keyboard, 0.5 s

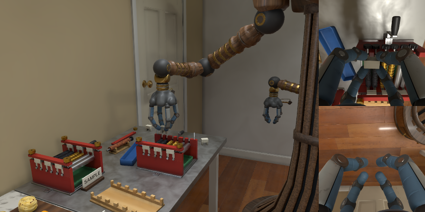R 801 584 1881, 1 100 0, -96 1 -27, 31, tips 0 -25 178, 26 0 179, 0 26 178, -26 0 179. L 10 397 1246, 1 100 0, 95 -1 31, 32, tips 0 26 179, 27 0 178, 0 -26 178, -27 0 179. Base. Camera 1309, -1 23 97, 100 3 0

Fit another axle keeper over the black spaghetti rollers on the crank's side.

L> d1 f16 w2 k1 q1 j1 x15
